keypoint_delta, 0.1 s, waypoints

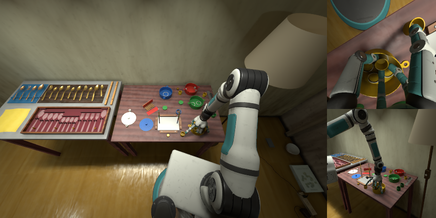R 269 927 404, -14 98 -12, -13 10 99, 33, tips 0 -24 147, 94 -30 143, 15 20 147, -14 19 147, -97 -32 142. Base. Camera 968, 0 84 54, 100 0 0

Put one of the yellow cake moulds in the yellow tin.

R500500501501500494499501502t500500500i500500500m501501500r499501500l499500500
